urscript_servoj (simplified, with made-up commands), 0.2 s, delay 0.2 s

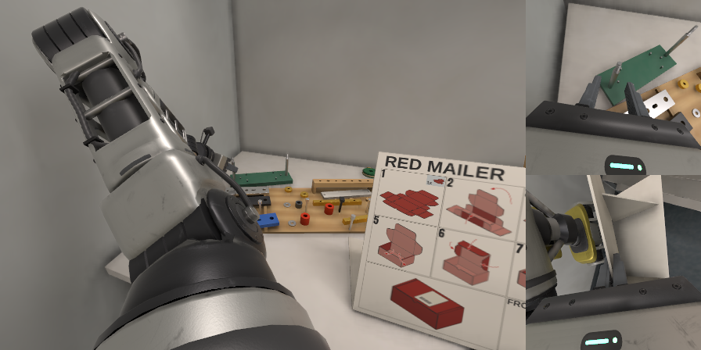R joints 130 50 -116 126 -31 75 -25, 242 -111 174, -46 35 -81, 87 0 -49, 3. L joints 35 135 -102 97 -110 -21 50, 129 741 81, 60 51 -62, 65 -76 0, 44. Torso joints 324. Base. Head 74 29. Camera 66 87 404, 25 84 -48, 96 -28 0
right: servoj([2.2614, 0.8795, -2.0256, 2.1918, -0.5436, 1.3005, -0.4317])
right: rq_move(249)
left: servoj([0.6113, 2.3593, -1.7825, 1.6989, -1.9176, -0.3634, 0.8808])
left: rq_move(154)
set_torso([0.324])
set_base([0.000, 0.000, 0.0000])
set_head([1.2840, 0.5030])

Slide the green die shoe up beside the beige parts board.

right: servoj([2.2596, 0.8773, -2.0250, 2.1869, -0.5378, 1.3050, -0.4325])
right: rq_move(255)
left: servoj([1.0415, 2.4316, -1.7053, 1.8674, -1.9184, 0.1558, 0.7024])
